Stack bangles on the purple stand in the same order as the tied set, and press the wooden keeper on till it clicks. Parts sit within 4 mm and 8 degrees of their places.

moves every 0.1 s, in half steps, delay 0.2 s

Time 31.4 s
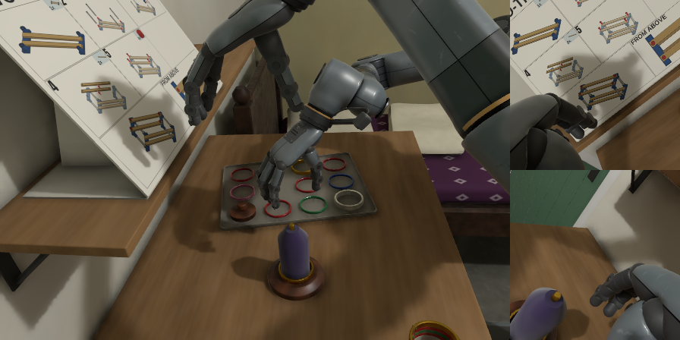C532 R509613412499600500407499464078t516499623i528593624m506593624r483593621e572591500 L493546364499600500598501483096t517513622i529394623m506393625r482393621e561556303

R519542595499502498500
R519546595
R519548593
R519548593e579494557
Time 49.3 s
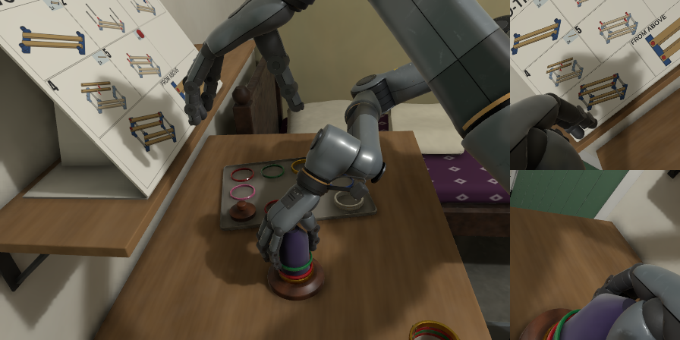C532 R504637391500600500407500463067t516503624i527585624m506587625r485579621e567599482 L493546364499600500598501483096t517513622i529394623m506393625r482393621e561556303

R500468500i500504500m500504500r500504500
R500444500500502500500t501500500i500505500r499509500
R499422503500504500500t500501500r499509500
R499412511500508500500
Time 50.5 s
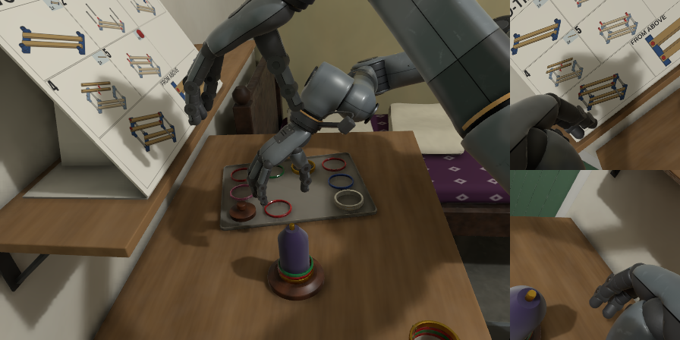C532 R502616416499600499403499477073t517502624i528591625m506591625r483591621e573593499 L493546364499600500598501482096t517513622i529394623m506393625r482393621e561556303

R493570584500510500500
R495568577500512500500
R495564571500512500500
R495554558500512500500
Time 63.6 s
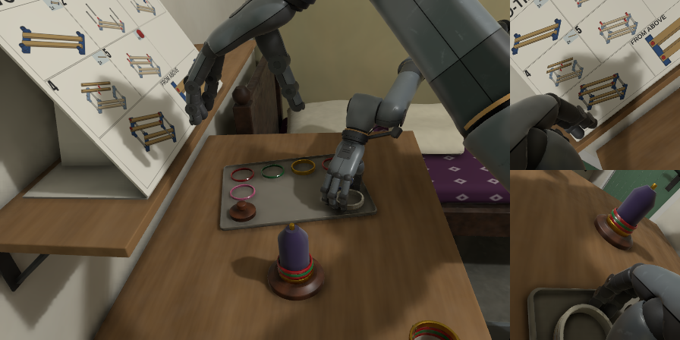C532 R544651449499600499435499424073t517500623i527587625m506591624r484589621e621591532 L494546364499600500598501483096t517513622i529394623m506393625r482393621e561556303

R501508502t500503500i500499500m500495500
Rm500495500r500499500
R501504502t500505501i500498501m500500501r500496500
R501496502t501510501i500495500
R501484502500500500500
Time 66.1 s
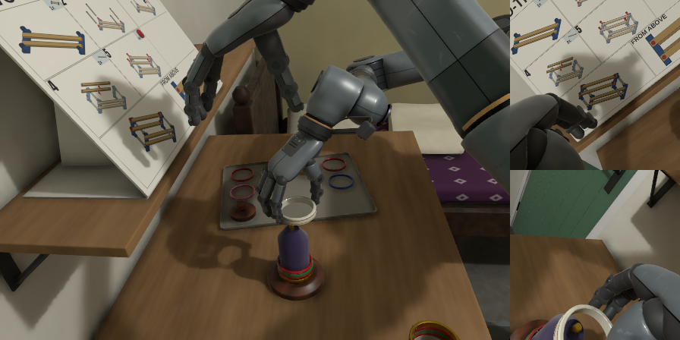C532 R506612393500600500408500460067t517504623i527587625m506587625r484581621e563587483 L493546364499600500598501483096t517513622i529394623m506393625r482393621e561556303

hold
hold
hold
R502506499e498494501
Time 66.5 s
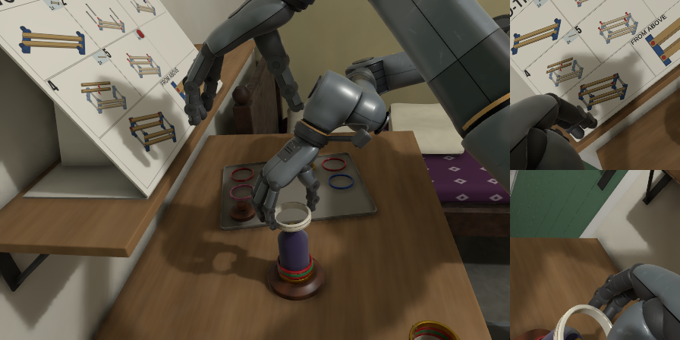C532 R505613391500600500407500463067t517504623i527587625m506587625r484581621e563587482 L493546364499600500598501483096t517513622i529394623m506393625r482393621e561556303

R501516497
R499532498
R499548498
R500556500
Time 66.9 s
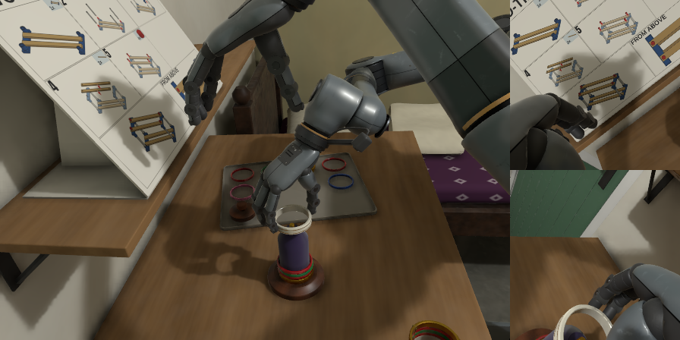C532 R505617391500600500407500463067t517504623i527587625m506587625r484581621e563588482 L493546364499600500598501483096t517513622i529394623m506393625r482393621e561556303

R502562499
R502558499
R502552499
R500540500
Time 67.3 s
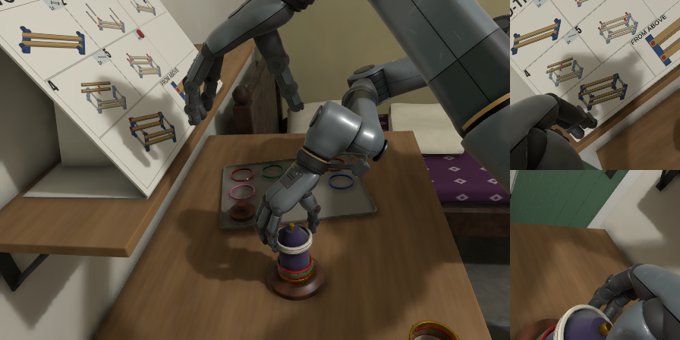C532 R505630391500600500407500463067t517504623i527587625m506587625r484581621e565594482 L493546364499600500598501483096t517513622i529394623m506393625r482393621e561556303

R500530500t500506500
R500520500
R501512502
R501506502
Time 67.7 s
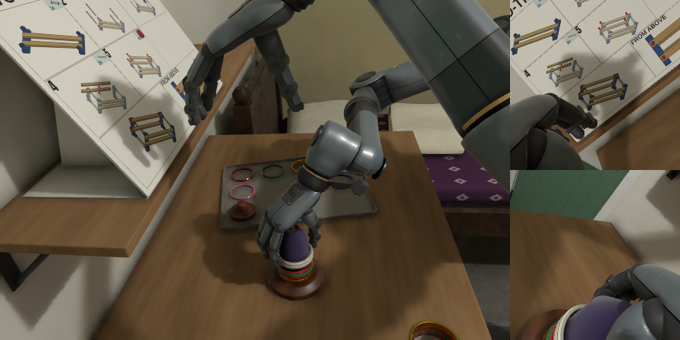C532 R505637391500600500407500463067t517504623i527586625m506587625r484581621e566598482 L493546364499600500598501483096t517513622i529394623m506393625r482393621e561556303

hold
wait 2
R500498500t500503500i500497500
R500496500t501500500i500499500
R500494500t500499500i500501500m500501500r500501500
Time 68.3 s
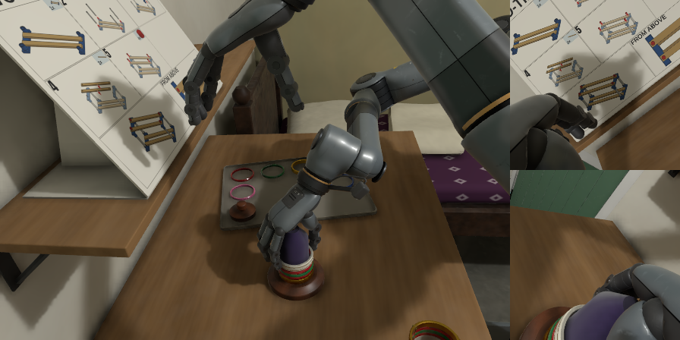C532 R505638391500600500407500463067t517504623i527586625m506587625r484581621e567598482 L493546364499600500598501483096t517513622i529394623m506393625r482393621e561556303

R500494500t500498500i500502500m500502500r500502500
R500484500t500498500i500502500m500503500r500503500
R500470500t500497500i500503500m500504500r500504500e492480502
R500448500500502500500t500499500i500503500r499507500
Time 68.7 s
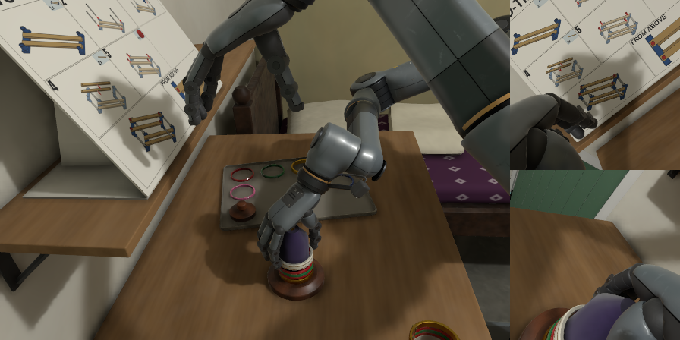C532 R505636391500600500407500463070t517502623i527588625m506588625r484582621e566597482 L493546364499600500598501483096t517513622i529394623m506393625r482393621e561556303

R501428502500506500500t500501500r499508500
R498414507500510500500
R495414518500512500500
R487438546500514500500
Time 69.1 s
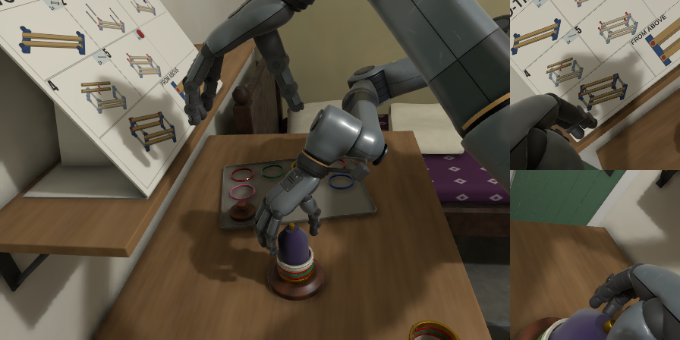C532 R504624391500600500406500466074t517501623i528591625m506591625r484590621e564591482 L493546364499600500598501483096t517513622i529394623m506393625r482393621e561556303

R478466572500514500500t500501501
R474492592500514500500e520494557
R472510599500514500500
R471520601500516500500
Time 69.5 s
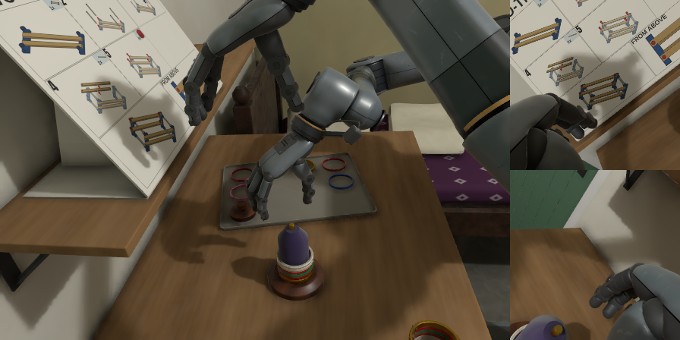C532 R501612403500600500403500475073t517502623i528591625m506592625r483592621e566587490 L493546363499600500598501483096t517513622i529394623m506393625r482393621e561556303

R472526599500514500500
R472530597502514499500
R472534597502514499500
R472536597500514500500
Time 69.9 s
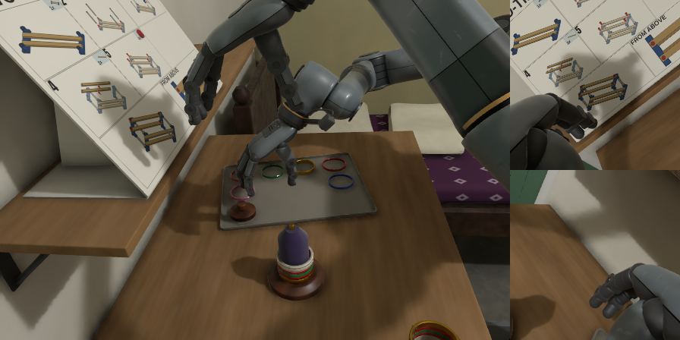C532 R495617425500600500401500486073t517502624i528591625m506592625r483592621e573590502 L493546364499600500598501483096t517513622i529394623m506393625r482393621e561556303

R472536597501516502500e533504540
R472536597501516502500
R471536595500514500500
R471536595500514500500
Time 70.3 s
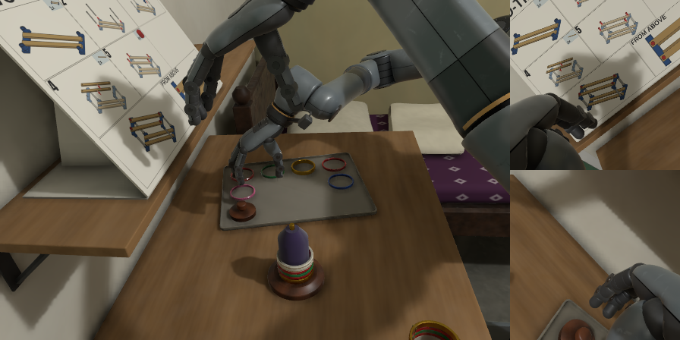C532 R489624447499600500400499498073t517502624i528591625m506592625r483592621e581591510 L493546364499600500598501483096t517513622i529394623m506393625r482393621e561556303

R474536596500514500500
R474536596500514500500
R471534595501516502500e515500514
R473534588501516502500e509498510
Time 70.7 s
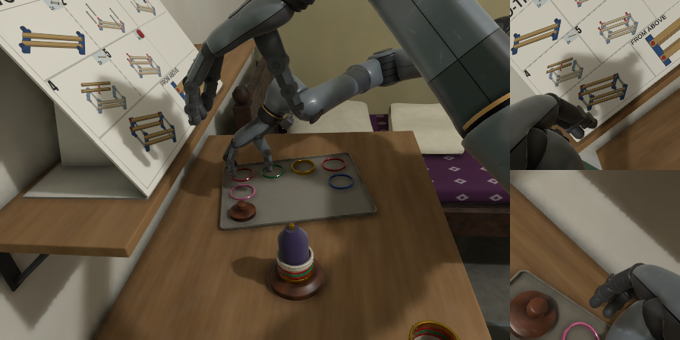C532 R484632468500600500400500508073t517502624i528591625m506592625r483592621e586593515 L493546364499600500598501483096t517513622i529394623m506393625r482393621e561556303

R478532582500514500500
R483532566500514500500
R486528550501514502500
R491520530503510501500
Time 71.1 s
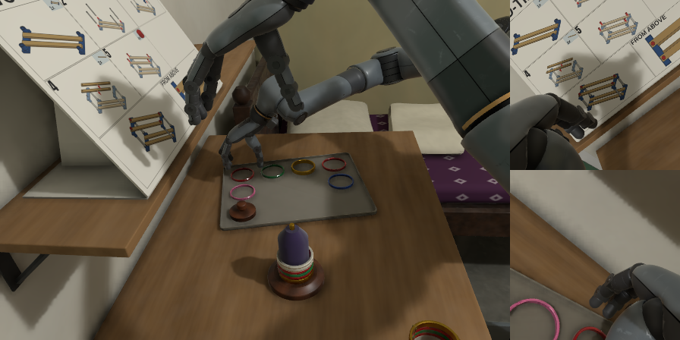C532 R479640487500600500402500519073t517502624i528591625m506592625r483592621e588593516 L493546364499600500598501483096t517513622i529394623m506393625r482393621e561556303

R495514516502506499500
R498506507500504500500
hold
hold
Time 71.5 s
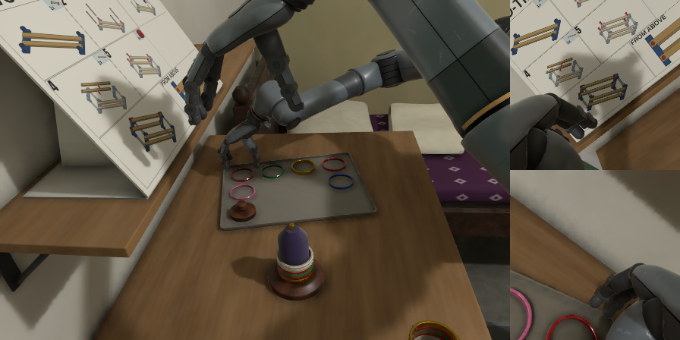C532 R477644493499600500403499526073t517502624i528591625m506592625r483592621e588595515 L493546364499600500598501483096t517513622i529394623m506393625r482393621e561556303

R503504497
R506510494
R505518494
R501524497
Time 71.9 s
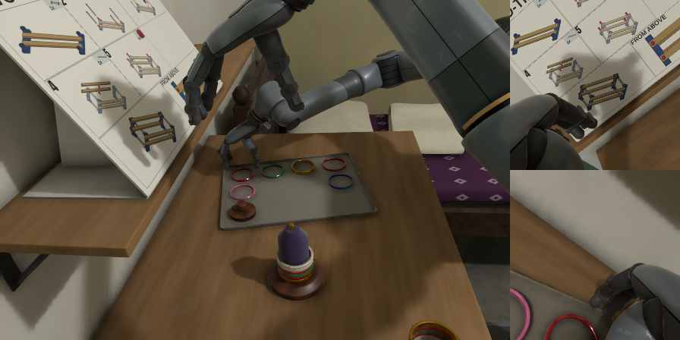C532 R477645493499600500404499526073t517502624i528591625m506592625r483592621e588595515 L493546364499600500598501483096t517513622i529394623m506393625r482393621e561556303

R500526500
R500520500
R500512500
R502508499
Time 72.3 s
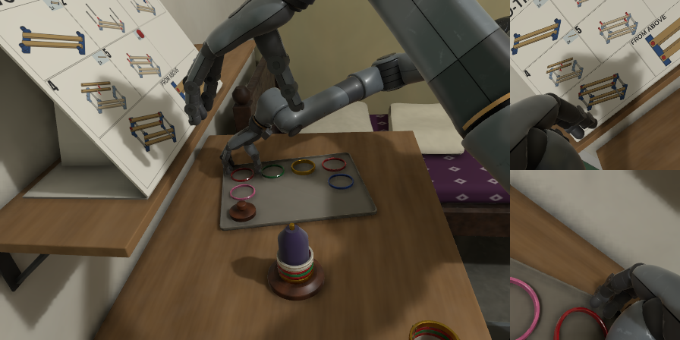C532 R478650492499600500404499526073t517502624i528591625m506592625r483592621e588597514 L493546364499600500598501483096t517513622i529394623m506393625r482393621e561556303

hold
hold
R500510500t500501499i500496500m500497500r500497500
Rt500503500i499494500m500495500r500495500
R500510500499500498500t500504500m500495500
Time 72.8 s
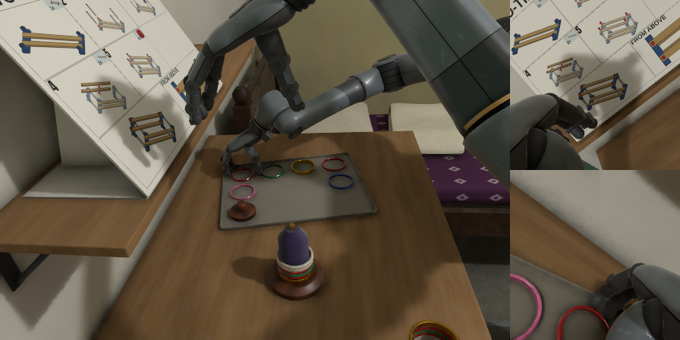C532 R477650492499600500404499526073t517502624i528591625m506591625r483592621e588598514 L494546364499600500598501483096t517513622i529394623m506393625r482393621e561556303

Rt500506500i500495500m500495500r500495500
R503510501m500495500
Rt500501500i500499500m500495500
hold
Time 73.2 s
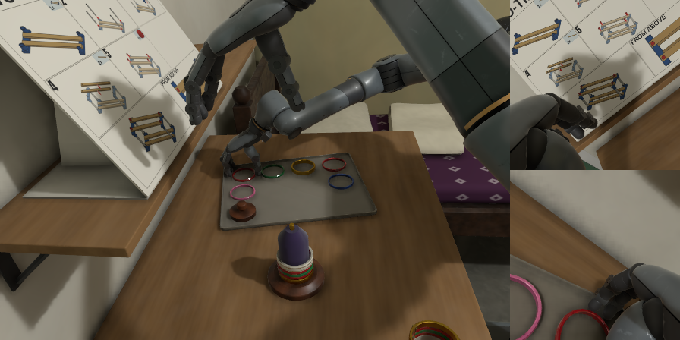C532 R477650492499600500404499526068t516503623i527585625m506589624r484585621e588598514 L494546364499600500598501483096t517513622i529394623m506393625r482393621e561556303

Rt501503500i500498500m500501500r500497500
hold
R503508501r500497500
R501502502m500501501
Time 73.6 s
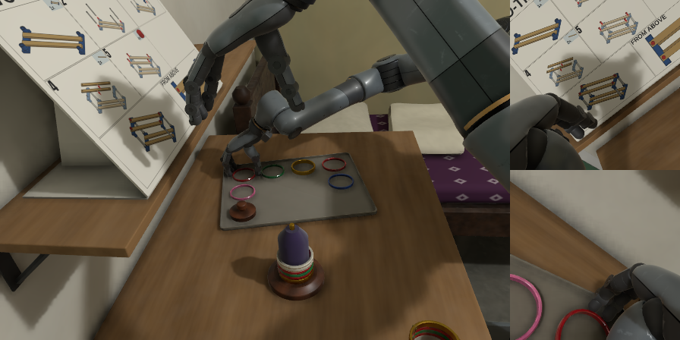C532 R477650492499600500404499526066t516503623i527585625m506587624r484583621e588598514 L494546363499600500598501483096t517513622i529394623m506393625r482393621e561556303

R501496502
R501482502
R501466497
R505446482t500503501m500499500
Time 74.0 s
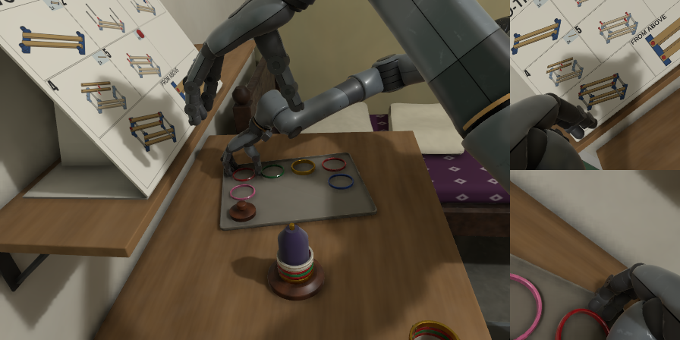C532 R478649493500600500404500527067t517504623i527586624m506588625r484581621e588597515 L493547364499600500598501483096t517513622i529394623m506393625r482393621e561556303

R510436465e494474506
R518440438500496500500
R526452414502492499500
R528462401502488499500
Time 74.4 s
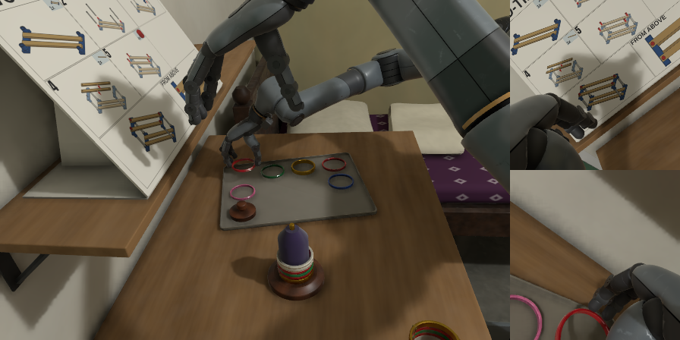C532 R480636485499600500403499525066t517504624i527586624m506588625r484581621e587593516 L493546364499600500598501482096t517513622i529394623m506393625r482393621e561556303

R527464399500484500500
R529464399499480498500
R529464399499480498500e475490481
R529466399500480500500e472488477
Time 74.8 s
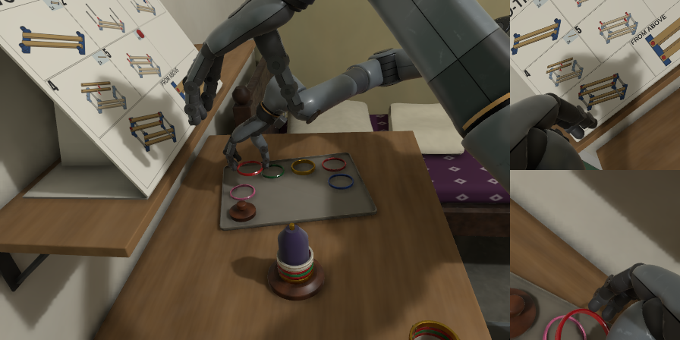C532 R486628463500600501401500514066t517505624i527586624m506588625r484581621e583593512 L493546364499600500598501483096t517513622i529394623m506393625r482393621e561556303

R530466401500480500500
R530466401497480499500
R529464399497480499500
R529466399500482500500
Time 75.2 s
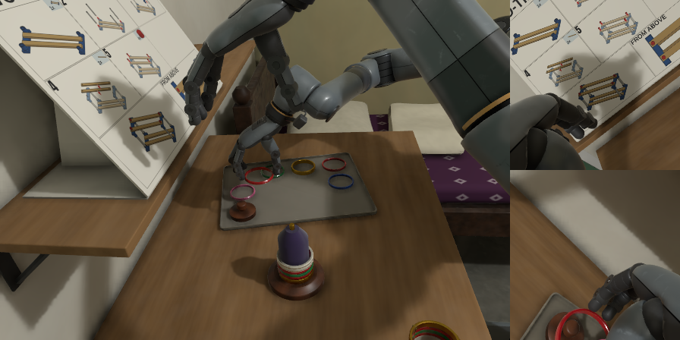C532 R492621440500600500400500499066t517505624i527586624m506588625r484581621e577591507 L493546364499600500598501483096t517513622i529394623m506393625r482393621e561556303

R529468399500482500500
R531474398500480500500e466486452
R531480398500480500500e467484448
R528486401500480500500
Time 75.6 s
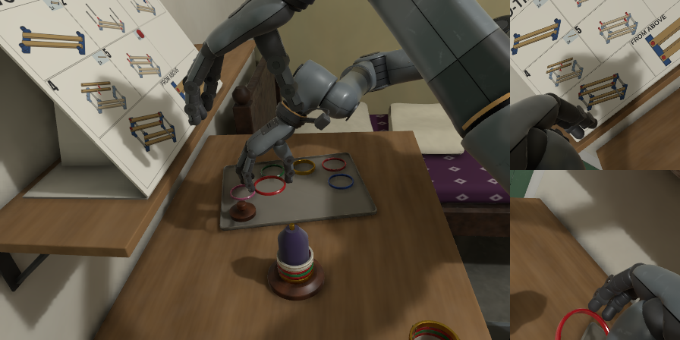C532 R498614418500600500401500485066t517505624i527586624m506588625r484581621e569589497 L493546364499600500598501483096t517513622i529394623m506393625r482393621e561556303

R528494408497480499500
R522500424497480499500
R517502440500482500500
R513502460500486500500
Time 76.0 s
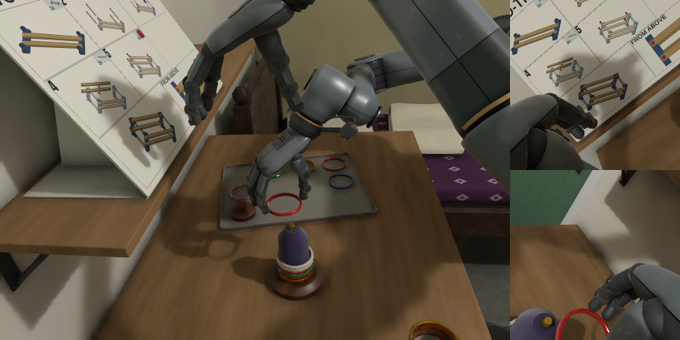C532 R503612398500600500405500470066t517505624i527586624m506588625r484581621e564587485 L493546363499600500598501483096t517513622i529394623m506393625r482393621e561556303

R507502477498490501500
R503500489
hold
hold
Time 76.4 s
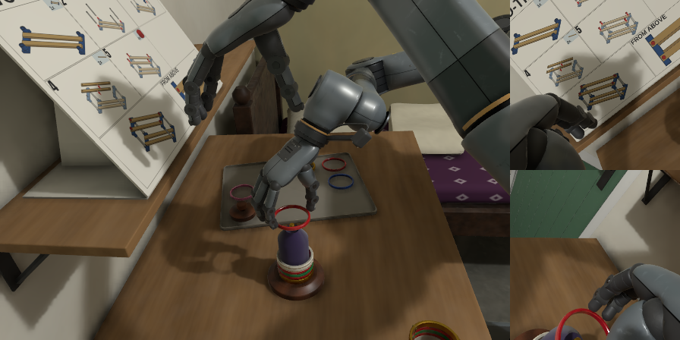C532 R505613391500600500407500463066t517505624i527586624m506588625r484581621e563587482 L493546364499600500598501483096t517513622i529394623m506393625r482393621e561556303

hold
R500506500
R500514500
R501528497
R501540497
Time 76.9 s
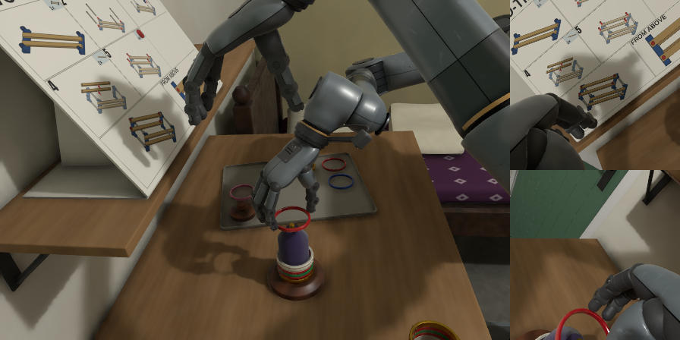C532 R505614391500600500407500463066t517505624i527586624m506588625r484581621e563588482 L493546364499600500598501483096t517513622i529394623m506393625r482393621e561556303

R502550499
R500554500e508518504
R500550500
R500542500
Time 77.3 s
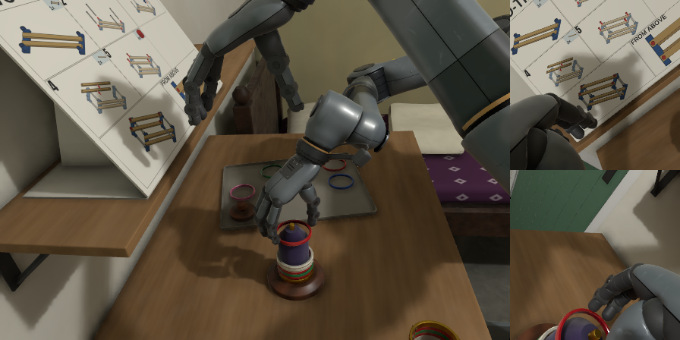C532 R505625391500600500407500463066t517505624i527586624m506588625r484581621e565592482 L493546364499600500598501483096t517513622i529394623m506393625r482393621e561556303

R502534499
R500528500
R500518500
R501510502
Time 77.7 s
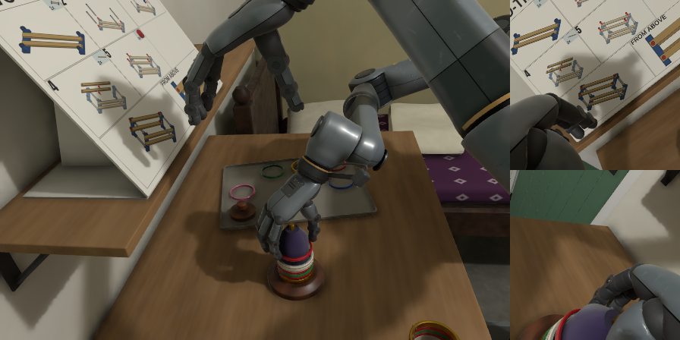C532 R505633391500600500407500463066t517505624i527586624m506588625r484581621e566596482 L493546364499600500598501483096t517513622i529394623m506393625r482393621e561556303

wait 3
R500498500t500501500i500499500
Rt499500500i500499500
R500496500t500499500i500501500m500501500r500501500
R500494500t500498500i500502500m500502500r500502500
